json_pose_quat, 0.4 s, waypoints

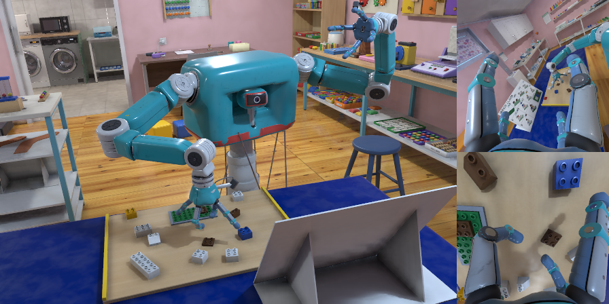R 437 -389 55, 0 1 -100, 54 -84 -1, 42, tips 0 -28 111, 96 0 109, 0 27 111, -96 0 108. L 390 187 518, 19 -98 -7, -96 -21 21, 126, tips 0 73 123, 73 0 123, 0 -73 123, -73 0 123. Base. Camera 1319 -800 658, -81 45 -37, 51 86 -6
{"right": {"position": [0.437, -0.389, 0.055], "rotation": [0.005, -0.960, -0.279, 0.000], "gripper": 0.042, "thumb": [0.000, -0.028, 0.111], "index": [0.096, 0.000, 0.109], "middle": [0.000, 0.027, 0.111], "ring": [-0.096, 0.000, 0.108]}, "left": {"position": [0.390, 0.187, 0.518], "rotation": [0.485, 0.611, -0.403, 0.479], "gripper": 0.126, "thumb": [0.000, 0.073, 0.123], "index": [0.073, 0.000, 0.123], "middle": [0.000, -0.073, 0.123], "ring": [-0.073, 0.000, 0.123]}, "base": [0.000, 0.000, 0.000]}

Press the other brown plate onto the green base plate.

{"right": {"position": [0.477, -0.403, 0.046], "rotation": [0.009, -0.911, -0.412, -0.001], "thumb": [0.000, -0.027, 0.111], "index": [0.095, 0.000, 0.109], "middle": [0.000, 0.028, 0.111]}}
